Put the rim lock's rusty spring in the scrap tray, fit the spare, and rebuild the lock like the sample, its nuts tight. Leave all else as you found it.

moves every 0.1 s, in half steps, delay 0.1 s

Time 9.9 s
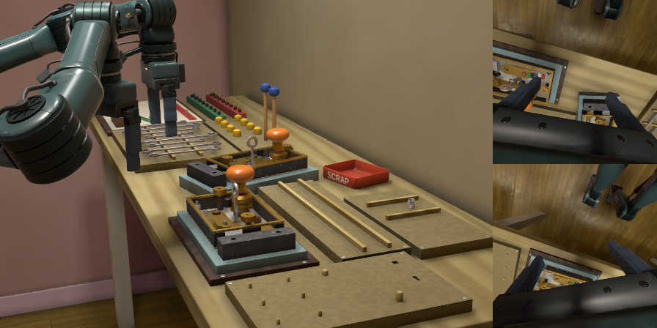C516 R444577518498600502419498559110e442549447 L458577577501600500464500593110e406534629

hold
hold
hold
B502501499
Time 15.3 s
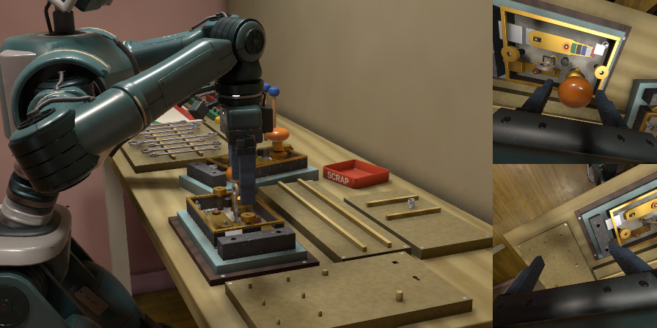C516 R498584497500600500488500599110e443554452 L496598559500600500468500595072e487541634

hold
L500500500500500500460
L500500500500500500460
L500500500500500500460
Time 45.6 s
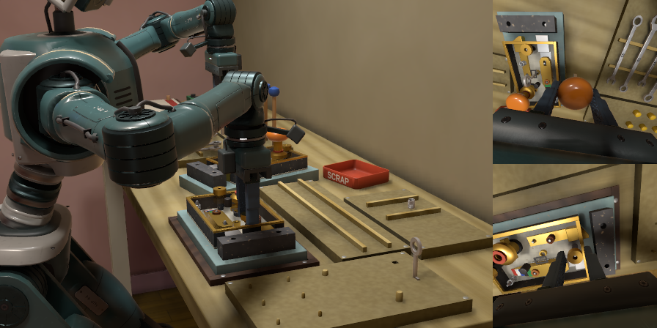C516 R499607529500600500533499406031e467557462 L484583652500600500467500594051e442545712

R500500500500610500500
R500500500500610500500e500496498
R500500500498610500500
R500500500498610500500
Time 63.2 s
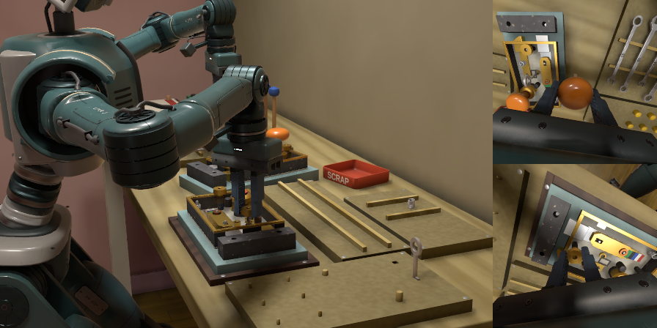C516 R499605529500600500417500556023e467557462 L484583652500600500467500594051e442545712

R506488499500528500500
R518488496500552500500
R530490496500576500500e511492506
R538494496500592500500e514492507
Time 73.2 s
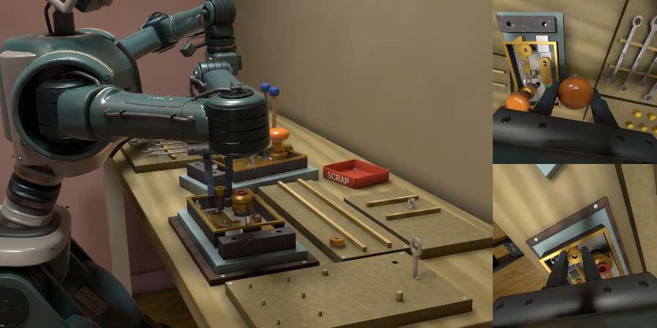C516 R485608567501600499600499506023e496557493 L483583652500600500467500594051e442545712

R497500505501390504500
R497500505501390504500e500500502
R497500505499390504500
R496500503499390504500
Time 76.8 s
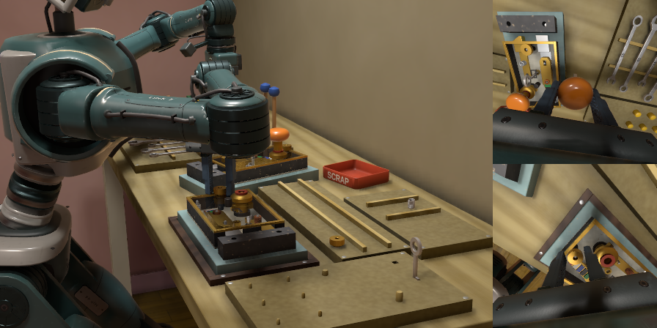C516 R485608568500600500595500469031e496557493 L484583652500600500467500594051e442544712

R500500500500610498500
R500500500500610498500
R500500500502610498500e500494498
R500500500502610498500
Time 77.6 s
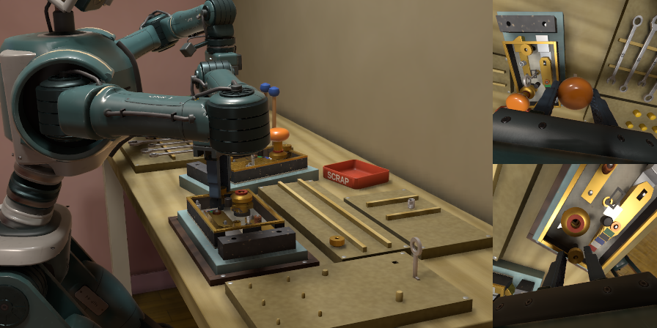C516 R485608568500600500450500413031e496557493 L484583652500600500467500594051e442544712

R498500500500604500500
R500500500500564500500
R500500500500514500482
R500500500500458500500
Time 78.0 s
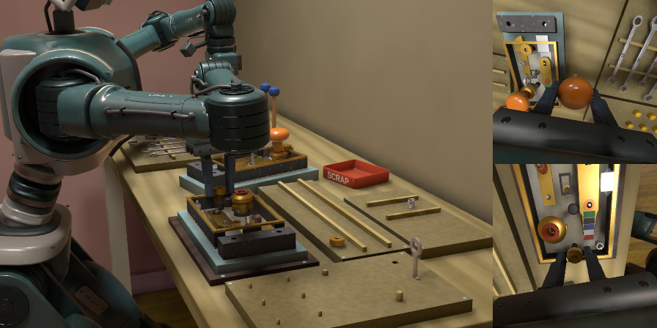C516 R485608568500600500411500455031e496556493 L484583652500600500467500594051e442544712

R500500500500412500500
R500500500500392502500
R502500500500390502500e500498500
R502500500500390502500
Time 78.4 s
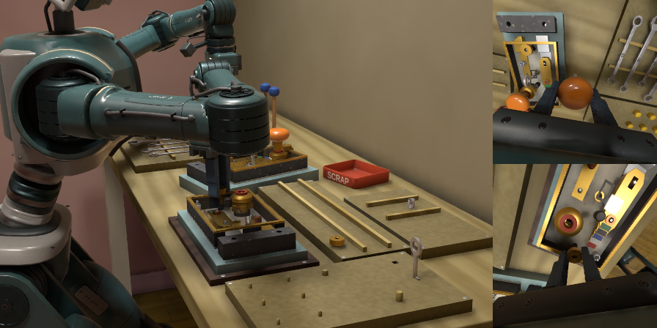C516 R484608568500600500455500411023e496557493 L483583652500600500467500594051e442544712

R502500502498390500500
R502500502498390500500
R502500502500390502500
R502500502500390502500e500496502
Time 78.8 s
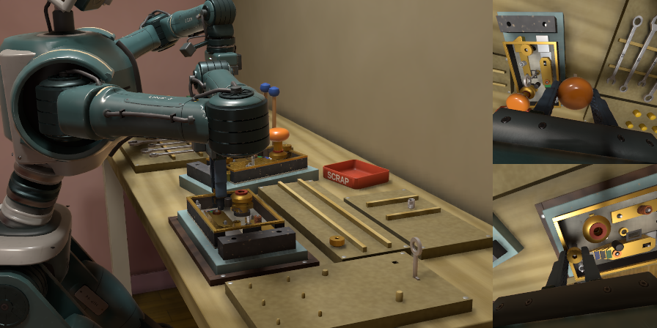C516 R484608567500600500536500407023e496557493 L483583652500600500467500594051e442544712

R501500504500390502500
R501500504500390502500
R501500504500390502500
R501500504500390502500
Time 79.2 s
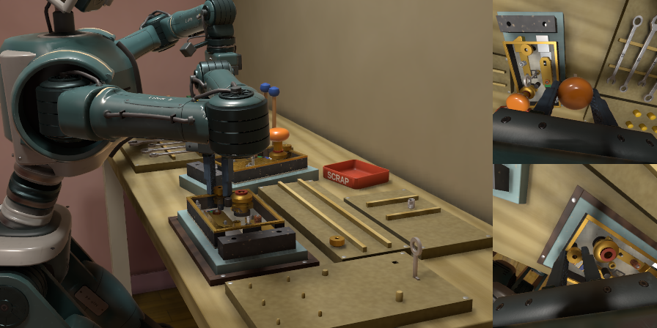C516 R485608567500600500593500464023e496557493 L484583652500600500467500594051e442544712

R499500504500390502500e502496502
R499500504500390502500
R499500504501390504500
R497500505501390504500
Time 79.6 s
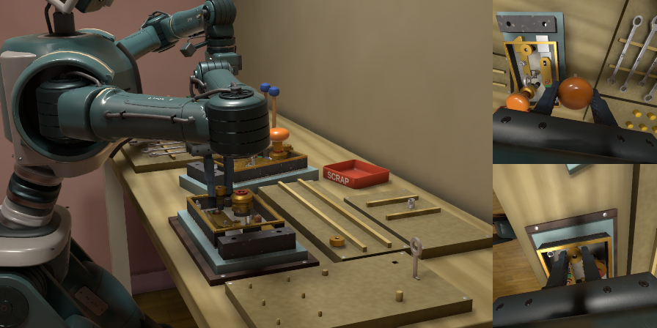C516 R485608567501600500590499544023e496557493 L484583652500600500467500594051e442545712

R497500505501390504500
R497500505501388504500e500498502
R496500503499390504500
R496500503499390504500
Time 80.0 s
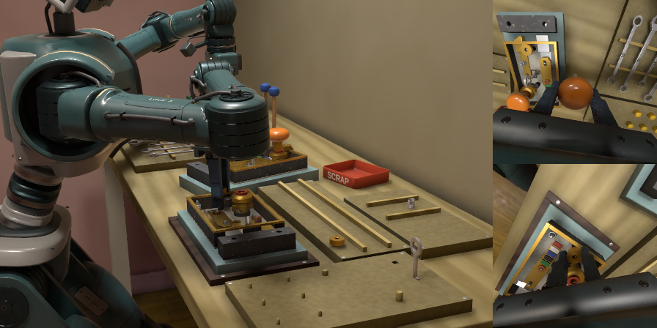C516 R485608567501600501527499596023e496558493 L484583652500600500467500594051e442545712

R496500503499390504500
R496500503498390502500
R496500501498388502500e502496508
R496500501498388502500
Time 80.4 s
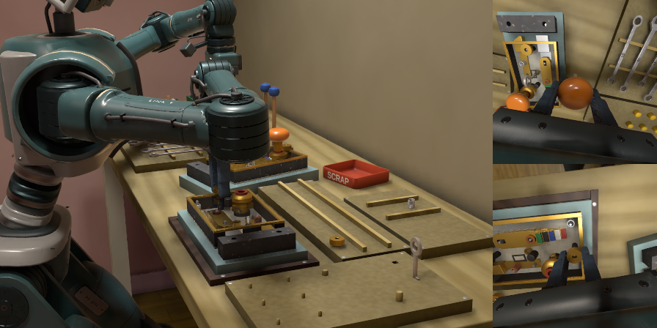C516 R485608568501600501447500585023e496559493 L484583652500600500467500594051e442545712

R496500501496390503500
R498500500496390503500
R498500500498398502500
R498500498500436500500e500496498
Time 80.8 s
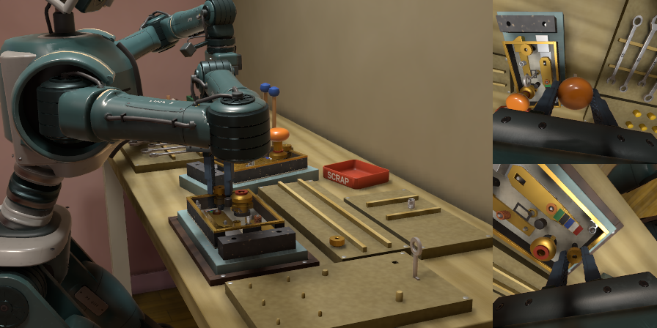C516 R485607568500600500402500518023e496559494 L483583652500600500467500594051e442545712

hold
hold
R500500500
hold
R500500500500508500510
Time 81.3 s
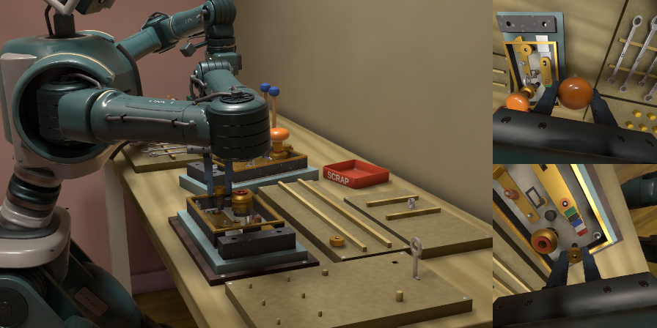C516 R485607568500600500400500500023e496558494 L483583652500600500467500594051e442545712

R500500500500546500508
R500500500500588500500
R500500500500606500500
R500500500500608500500
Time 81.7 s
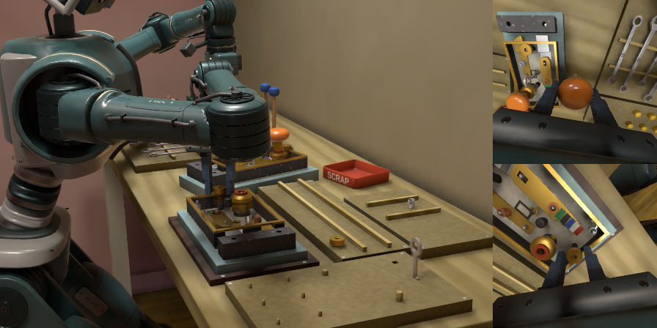C516 R485607568500600500406500533031e496559494 L484583652500600500467500594051e442545712

R500500500500610498500
R500500500500610498500e502492498
R500500500500610498500
R500500500500610498500
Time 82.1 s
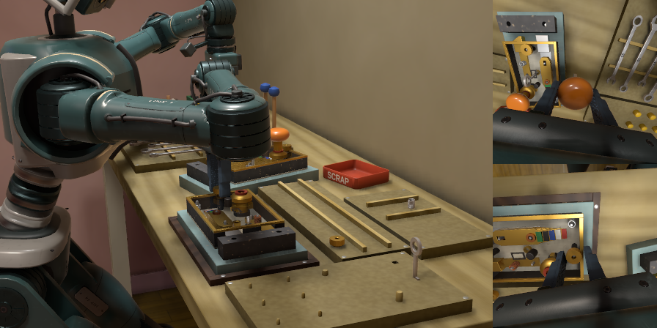C516 R485608568500600500461500592031e496558494 L484583652500600500467500594051e442545712

R500500500502610498500
R500500500502610498500
R500500500500610500500e499494496
R500500500500610500500
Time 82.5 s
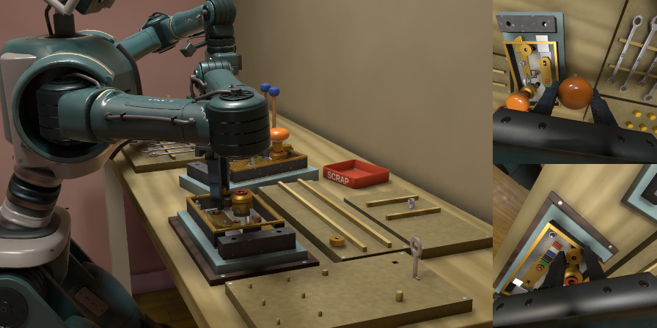C516 R485608568500600500542500591031e496558493 L484583652500600500467500594051e442545712

R500500500500610498500
R498500500500610498500
R498500500500610498500
R500500500502610498500e498488500
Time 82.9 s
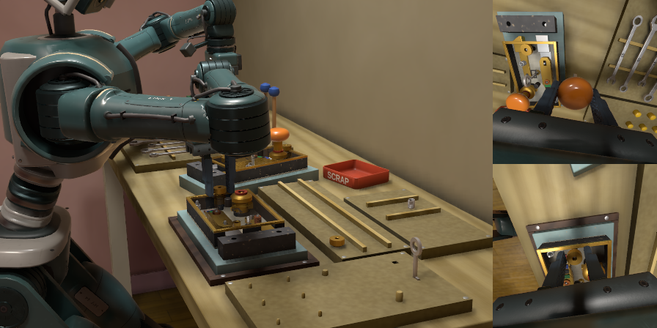C516 R485608568500600500595500530031e496557494 L484583652500600500467500594051e442545712

R500500500502610498500
R500498498500610500500
R500500500500610500500
R502500500500610498500
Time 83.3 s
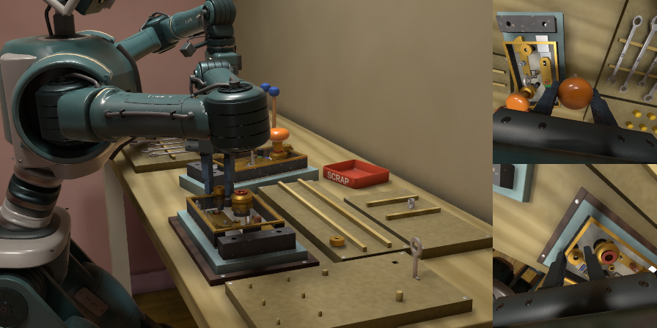C516 R484607568500600500586500450031e496555493 L483583652500600500467500594051e442545712

R500500500500610498500
R500500500500610498500
R500500500500610498500
R500500500500610498500e500490500
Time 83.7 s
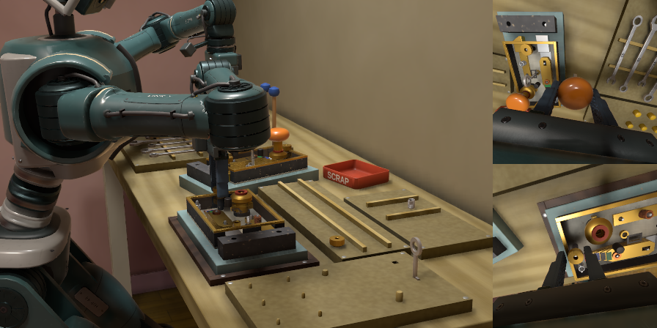C516 R485607568500600500531500405031e496555493 L484583652500600500467500594051e442545712

R500500500500608500500
R500500500500610500500
R500500500500610498500
R500500500500602498500
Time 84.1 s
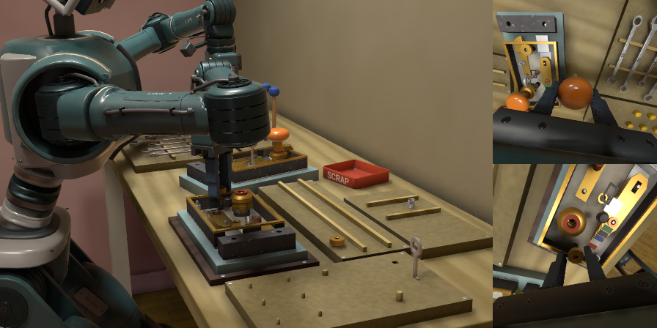C516 R485608568500600500441500419031e496553493 L483583652500600500467500594051e442545712

R500500500500564500500
R500500498500514500482
R500500500500458500500
R500500500500412500500e500498500
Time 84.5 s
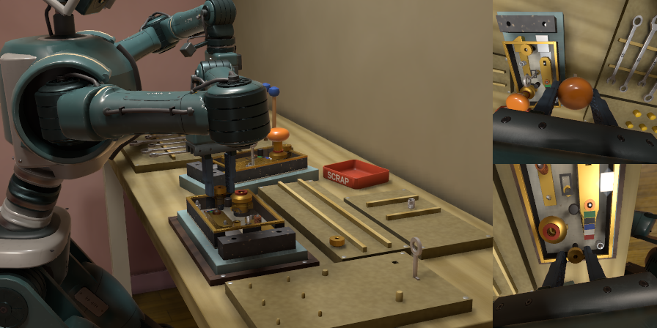C516 R485607568500600500411500454030e496553493 L484583652500600500467500594051e442545712

R500500500500394502500
R500500500500390502500
R500500502500390502500
R500500502500390502500
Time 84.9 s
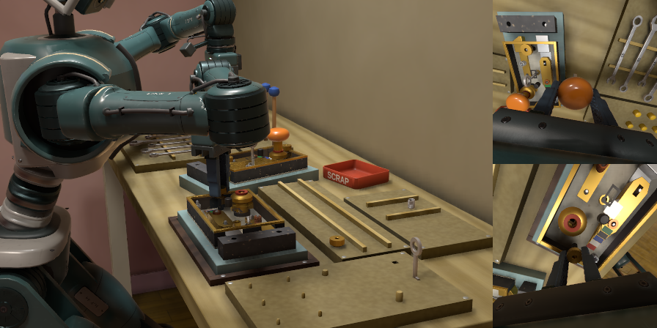C516 R484607568500600500465500407023e496554493 L483583652500600500467500594051e442545712

R500500502500390502500e500502500
R500500502500390502500
R500500502500388502500
R501500504498390502500
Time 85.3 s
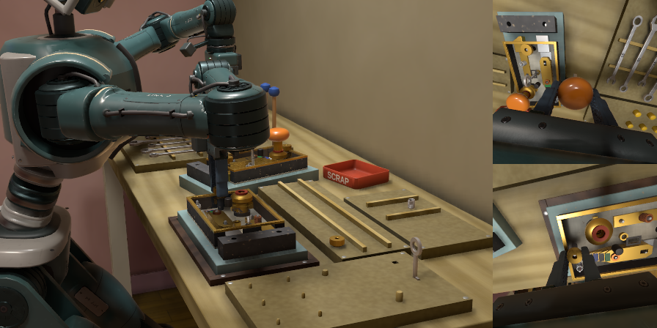C516 R484607567501600500545500411023e496555493 L483583652500600500467500594051e442545712

R501500504498390502500e503502504
R501500504500390502500
R501500504500390502500
R499500504500390502500e501498504
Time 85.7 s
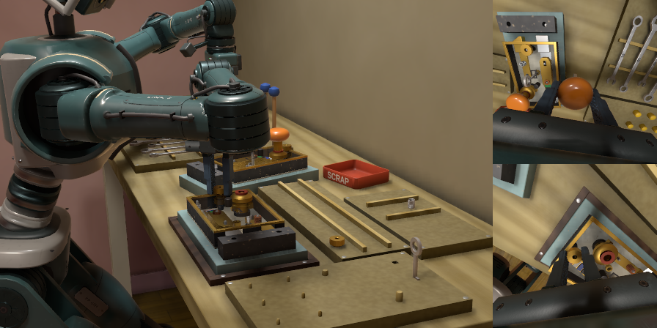C516 R485607567501600500597499474023e496556493 L483583652500600500467500594051e442545712

R499500504501390504500
R499500504501390504500
R499500504501390504500
R497500505501390504500
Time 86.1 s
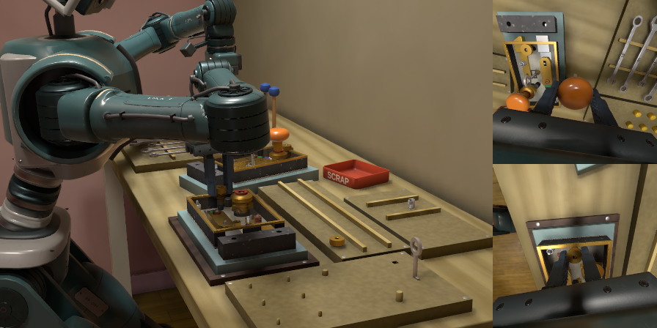C516 R485607567501600500584499554023e496556493 L484583652500600500467500594051e442545712

R497500505499390504500e503502504
R496500503499390504500
R496500503499390504500
R496500503499388504500
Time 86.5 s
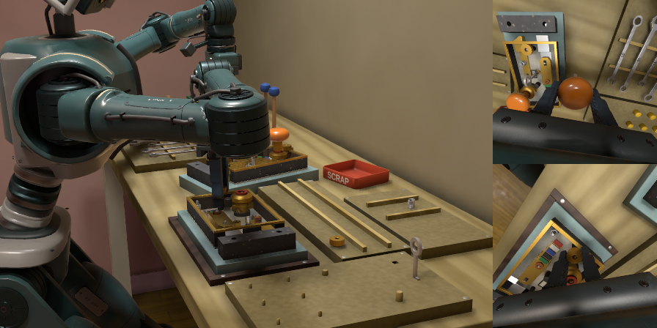C516 R485607567501600501517499599023e496557493 L484583652500600500467500594051e442545712

R496500503498388502500e503498504
R496500501498390502500
R496500501498390502500
R498500500498390502500
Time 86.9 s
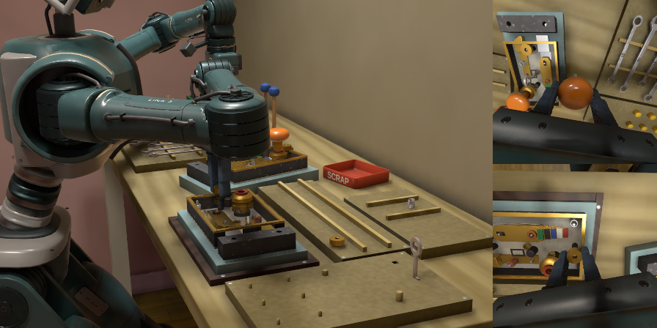C516 R485607568501600501438500579023e496558493 L484583652500600500467500594051e442545712

R498500500498390502500
R498500500498396502500e502496502
R498500500498436502500
R498500500498478500500
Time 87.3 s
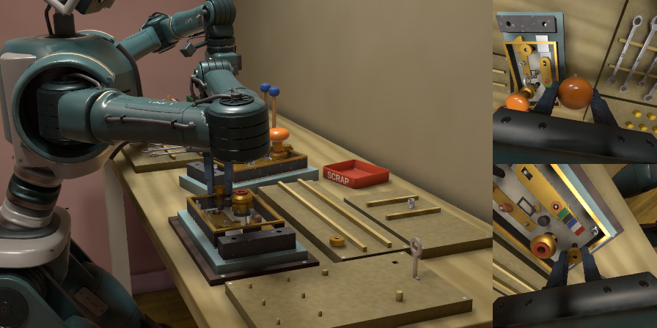C516 R485607568500600501400500509023e496559493 L483583652500600500467500594051e442545712

hold
hold
R498500500500546500510
R498500500500592500508
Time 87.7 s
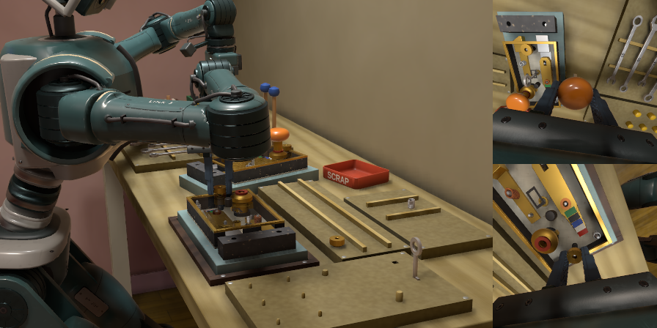C516 R485607568500600500400500499023e496558494 L484583652500600500467500594051e442545712

R500500500500610500500
R502500500500612500500
R500500500500610498500
R500500500500610498500
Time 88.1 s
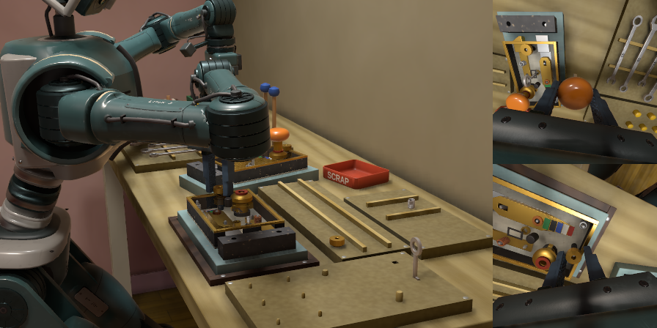C516 R485607568500600500420500560031e496558493 L483583652500600500467500594051e442545712

R500500500500610500500
R500500498500610500500e500494498
R500500500500610498500
R500500500500610498500
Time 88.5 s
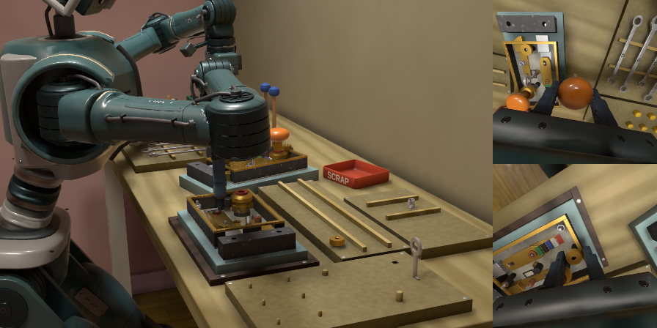C516 R485607568500600500501500600031e496558493 L484583652500600500467500594051e442545712

R500500500500610500500
R500500500500610500500e499494496
R500500500500610498500
R500500500500610498500
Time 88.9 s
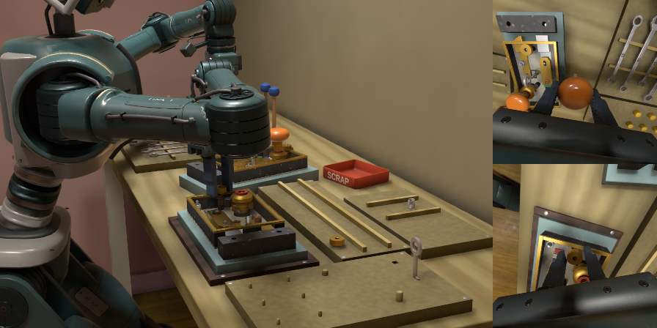C516 R485607568499600500575500566031e496557493 L484583652500600500467500594051e442545712

R500500500500610498500
R500500500500610498500
R500498500500610498500e500488498
R500498500502610498500
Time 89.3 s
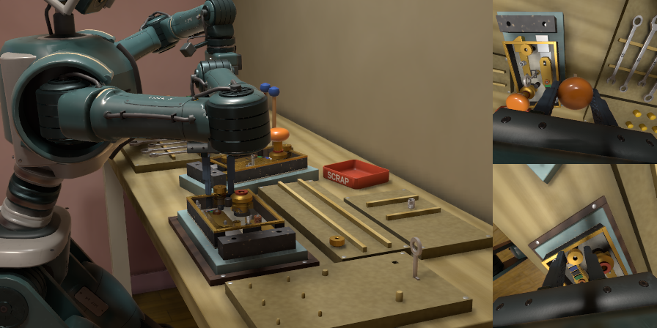C516 R485607568500600500599500489031e496556494 L484583652500600500467500594051e442545712

R500500500500610498500
R500502500500610498500
R500500500500610498500
R500500500500610498500
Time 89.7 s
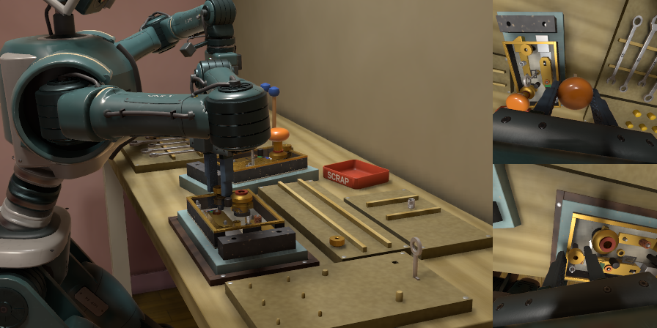C516 R485607568500600500559500419031e496555493 L484583652500600500467500594051e442545712

R500500500500610500500
R500500500502610498500e498488500
R500500500500610498500
R500498498500610500500
